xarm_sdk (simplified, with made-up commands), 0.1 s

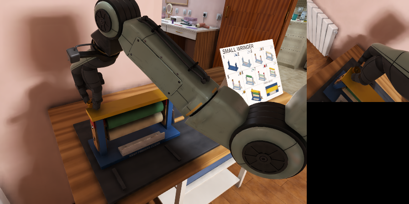R 701 277 198, 0 0 -100, 97 25 0, 15, tips 20 32 149, 21 77 151, 8 54 79, -13 51 71. Base. Camera 219 388 474, 71 -48 -51, -55 -84 2
arm.set_servo_cartesian([700.7, 277.1, 197.8, -179.9, 0.0, 104.4])
arm.set_gripper_position(109)
arm.move_thumb(19.7, 31.8, 148.9)
arm.move_index(21.0, 77.3, 150.5)
arm.move_middle(8.2, 53.8, 78.8)
arm.move_ring(-13.2, 50.9, 70.9)
base.move(0.0, 0.0, 0.0)

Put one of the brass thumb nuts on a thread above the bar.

arm.set_servo_cartesian([700.8, 277.1, 197.6, -179.9, 0.0, 104.4])
arm.set_gripper_position(144)
arm.move_thumb(10.2, 29.7, 148.8)
arm.move_index(29.5, 79.4, 150.5)
arm.move_middle(8.2, 53.9, 81.5)
arm.move_ring(-13.2, 49.9, 73.1)
